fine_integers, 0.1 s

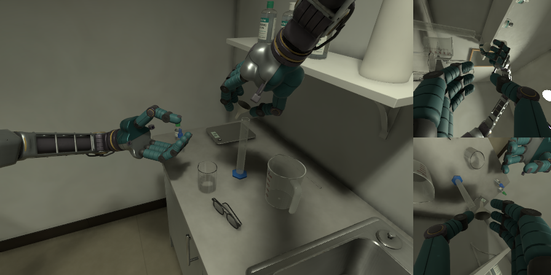R 939 -58 333, 43 45 -78, -7 88 47, 46, tips 0 -37 231, 37 35 234, 0 37 234, -37 35 234. L 853 144 233, 12 -94 33, 8 34 94, 44, tips 0 37 232, 37 -35 235, 0 -35 235, -37 -35 235. Camera 243 -217 627, 79 33 -51, 39 -92 2
93888,-5765,33308,554,26028,6678,4626,0,-3745,23136,3685,3461,23420,0,3710,23440,-3685,3461,23420,85308,14440,23256,12284,1509,20,4389,0,3734,23211,3685,-3494,23477,0,-3485,23456,-3685,-3491,23468

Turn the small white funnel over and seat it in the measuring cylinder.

95935,-5372,33618,-332,26186,4392,3147,0,-3581,23084,3685,3457,23427,0,3387,23363,-3685,3457,23427,85318,14431,23263,12286,1492,10,4418,0,3705,23202,3685,-3458,23470,0,-3458,23459,-3685,-3507,23461
